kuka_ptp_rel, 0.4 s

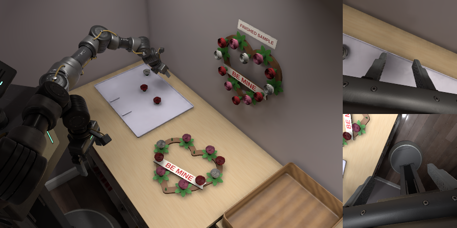R joints 135 0 -87 116 -69 41 -145, 316 21 418, 0 0 -100, 0 -100 0, 110. L joints 70 91 -100 67 -39 -8 129, 342 877 95, 26 43 -86, 86 -51 0, 54. Torso joints 773. Base. Camera 700 -454 1190, -16 67 -72, 98 22 -2

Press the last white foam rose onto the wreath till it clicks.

R: PTP_REL {A1 -0.19, A2 -0.06, A3 0.10, A4 0.12, A5 -0.09, A6 -0.19, A7 0.14}
L: PTP_REL {A1 0.21, A2 5.13, A3 -8.93, A4 -3.89, A5 6.70, A6 6.66, A7 2.33}
SET_torso({t1 1.1})
